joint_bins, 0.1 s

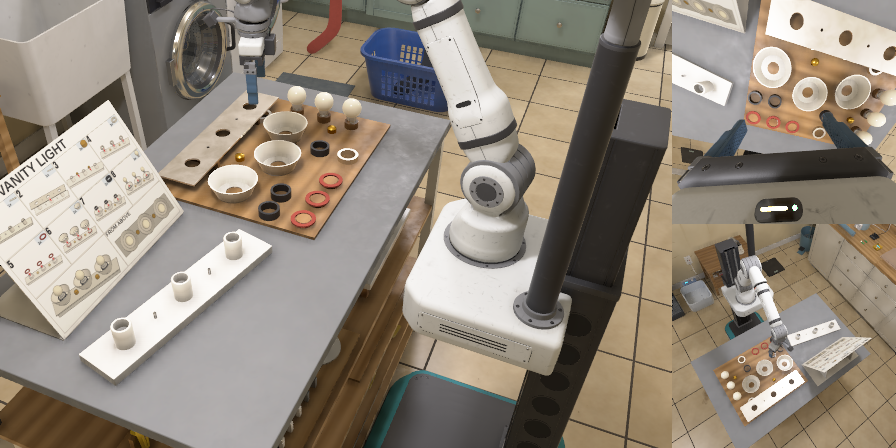R joints 8 25 86 0 69 -29, 615 -81 286, 0 -1 -100, 36 -93 0, 110. Torso joints 552. Base. Camera -62 1081 1015, 29 -71 -64, -92 -40 2

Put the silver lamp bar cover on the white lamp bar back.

131 136 119 128 128 111 255 128 128 128 128
